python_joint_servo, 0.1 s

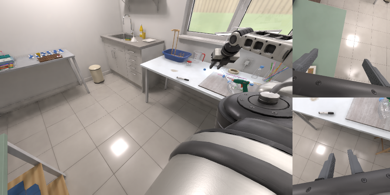R joints 73 114 -76 77 85 -60 24, 235 -782 310, 29 -44 -85, -84 -54 0, 31. L joints 123 80 -102 127 82 -80 47, 433 319 382, 56 0 -83, 0 -100 0, 110. Torso joints 475. Base. Head -45 40. Camera 104 -60 577, 54 -54 -65, -71 -71 0
right.servo_j([1.281, 1.991, -1.325, 1.336, 1.478, -1.055, 0.413])
right.gripper.move(0.031)
left.servo_j([2.144, 1.403, -1.772, 2.208, 1.430, -1.388, 0.815])
left.gripper.move(0.110)
torso.move(0.475)
base.move(0.000, 0.000, 0.000)
head.move(-0.785, 0.704)

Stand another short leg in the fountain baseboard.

right.servo_j([1.283, 1.995, -1.327, 1.338, 1.480, -1.054, 0.411])
left.servo_j([2.146, 1.407, -1.770, 2.213, 1.431, -1.390, 0.816])
base.move(-0.035, 0.000, 0.000)
